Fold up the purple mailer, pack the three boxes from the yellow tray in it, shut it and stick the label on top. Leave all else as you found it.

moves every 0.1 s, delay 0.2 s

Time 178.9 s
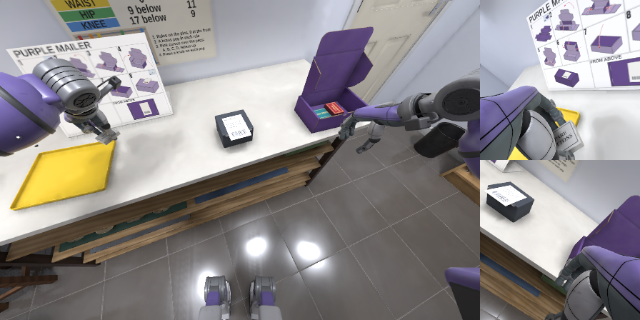C556 R582588323503600492465509593044t515517624i521576626m504576625r487577622e622558241 L407593337500600500585500448035t515479624i523429626m506429625r490457556e387541260 E500556

L567500506500524499500
L569500503500525499500
L568500501500525500500e519506522
L567500498500525500500e521505523
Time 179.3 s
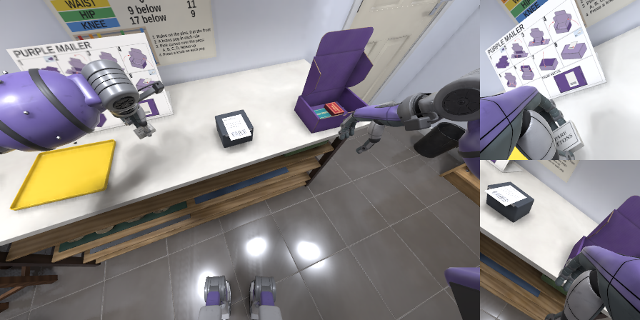C556 R582588323503600492465509593044t515517624i521576626m504576625r487577622e622558241 L432593340500600500565500424035t515479624i523429626m506429625r490457556e394545269 E500556

L568500494500525499500e522505522
L551501492500519499500
L526499496500510499500
L506500499
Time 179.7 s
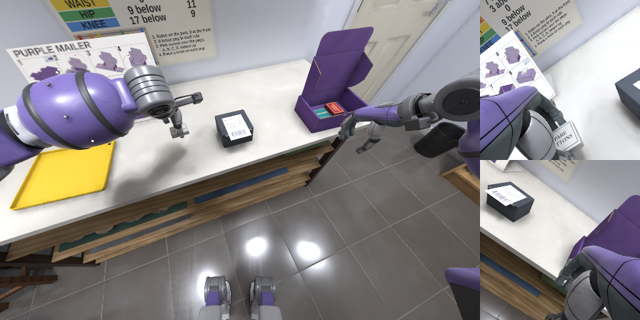C556 R582588323503600492465509593044t515517624i521576626m504576625r487577622e622558241 L460593339500600500535500406035t515479624i523429626m506429625r490457556e403547278 E500556

hold
hold
B500499500
B501497500
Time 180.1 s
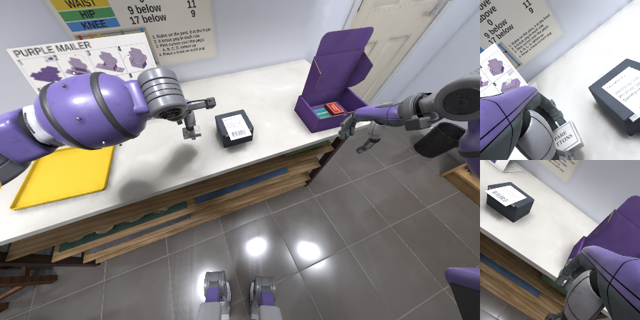C556 R582588323503600492465509593044t515517624i521576626m504576625r487577622e622558241 L463593338500600500530500405035t515479624i523429626m506429625r490457556e404547279 E500556

B502493500
B502490500
B503486500
B504483500
